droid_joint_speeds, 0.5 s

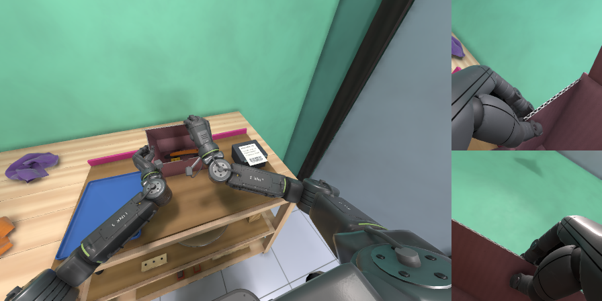R joints 44 33 -60 111 -64 -50 101, 598 -56 244, 96 24 -12, 13 -1 99, 0, tips 14 31 104, 18 42 105, 3 40 105, -11 39 103, -23 42 92. L joints 41 24 -61 97 -45 -71 165, 645 94 139, 92 -39 -3, -39 -91 -16, 0, tips 13 -34 105, 17 -45 106, 2 -44 105, -10 -41 101, -23 -40 92. Torso joints 647. Base. Camera 130 -28 525, 70 -25 -67, -33 -94 0

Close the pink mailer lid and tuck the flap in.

[-0.01, -0.11, -0.14, -0.46, -0.73, -0.27, 0.62, 1.00, -0.003, 0.000, 0.000, 0.000, 0.000, 0.000, 0.000, 0.000, 0.000, 0.000, -0.002, 0.000, 0.000, 0.000, 0.000, -0.01, 0.00, 0.00, 0.00, -0.01, 0.00, 0.01, 1.00, 0.002, 0.051, 0.022, 0.000, -0.028, 0.011, -0.003, -0.016, 0.007, 0.000, -0.005, 0.001, 0.000, -0.002, 0.000, 0.002, 0.000, 0.000, 0.000]
